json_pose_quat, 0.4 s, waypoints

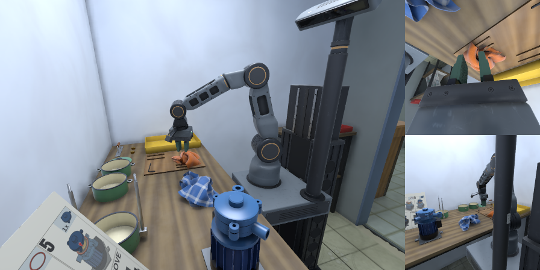R 422 -119 133, -6 -12 -99, 90 -44 0, 25. Base. Camera 510 679 445, -21 -93 -30, -97 23 -2
{"arm": {"position": [0.422, -0.119, 0.133], "rotation": [0.033, 0.845, 0.530, -0.055], "gripper": 0.025}, "base": [0.000, 0.000, 0.000]}

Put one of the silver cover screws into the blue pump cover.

{"arm": {"position": [0.386, -0.251, 0.074], "rotation": [0.003, 0.949, 0.314, -0.011]}}
